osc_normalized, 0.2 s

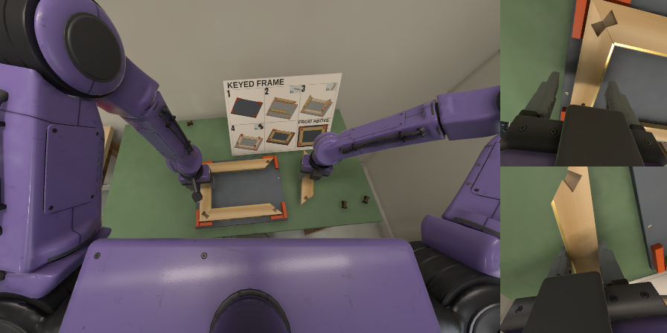R 387 -224 51, 1 0 -100, 18 98 0, 41. L 350 178 55, 0 0 -100, 11 -99 0, 70. Base. Head 0 64. Camera 111 -2 707, 44 0 -90, 0 -100 0

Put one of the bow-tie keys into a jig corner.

[-0.014, 0.074, 0.022, 0.001, -0.007, -0.387, 0.33, 0.205, 0.155, 0.013, 0.001, -0.003, 0.122, 0.01, 0.000, 0.000, 0.000, 0.000, 0.000]
